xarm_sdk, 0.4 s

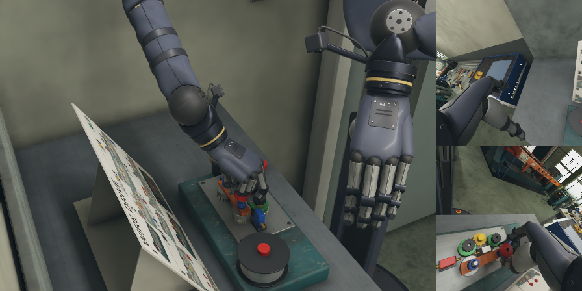R 309 -277 1005, 0 0 -100, 10 100 0, 26, tips 15 25 124, 24 67 126, 6 66 125, -10 42 56, -22 42 51. L 504 -78 1238, 0 0 -100, -100 0 0, 96, tips 15 12 123, 21 -106 124, 4 -106 125, -13 -107 122, -28 -104 102. Camera 1074 -126 1739, -76 -20 -62, -26 97 0
right.set_servo_cartesian([308.9, -277.2, 1004.6, 179.8, -0.3, 174.5])
right.set_gripper_position(229)
right.move_thumb(15.4, 25.5, 124.1)
right.move_index(23.6, 67.0, 126.0)
right.move_middle(5.8, 65.7, 124.9)
right.move_ring(-9.9, 42.2, 56.2)
right.move_little(-21.8, 41.8, 51.1)
left.set_servo_cartesian([503.6, -77.7, 1238.5, 179.9, 0.0, -90.0])
left.set_gripper_position(850)
left.move_thumb(15.0, 12.0, 123.1)
left.move_index(21.1, -105.6, 124.2)
left.move_middle(4.0, -106.2, 125.3)
left.move_ring(-12.6, -106.9, 121.5)
left.move_little(-28.2, -104.4, 102.2)

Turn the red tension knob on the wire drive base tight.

right.set_servo_cartesian([306.2, -277.1, 1004.5, 180.3, -0.1, 187.3])
right.set_gripper_position(114)
right.move_thumb(14.8, 24.3, 124.2)
right.move_index(23.7, 68.1, 126.0)
right.move_middle(5.8, 66.6, 124.9)
right.move_ring(-9.9, 41.3, 56.1)
right.move_little(-21.5, 41.8, 50.9)
left.set_servo_cartesian([502.8, -78.0, 1238.8, 180.0, 0.0, -90.0])
